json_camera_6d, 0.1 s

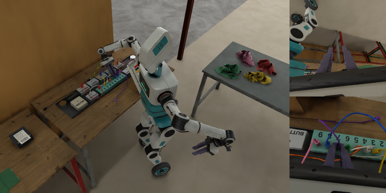R -292 -202 2168, 42 84 33, -63 53 -56, 14. L 322 350 1453, -61 47 64, -18 70 -69, 31. Base. Camera 1496, 5 -69 -72
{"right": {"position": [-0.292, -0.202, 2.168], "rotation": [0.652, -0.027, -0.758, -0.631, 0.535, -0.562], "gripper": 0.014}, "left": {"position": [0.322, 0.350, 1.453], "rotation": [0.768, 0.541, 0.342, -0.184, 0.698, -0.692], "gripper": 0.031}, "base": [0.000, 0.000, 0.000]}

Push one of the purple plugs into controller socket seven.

{"right": {"position": [-0.292, -0.200, 2.170], "rotation": [0.655, -0.022, -0.755, -0.631, 0.534, -0.563], "gripper": 0.029}, "left": {"position": [0.322, 0.349, 1.453], "rotation": [0.769, 0.541, 0.342, -0.184, 0.698, -0.692], "gripper": 0.031}, "base": [0.000, 0.000, 0.000]}
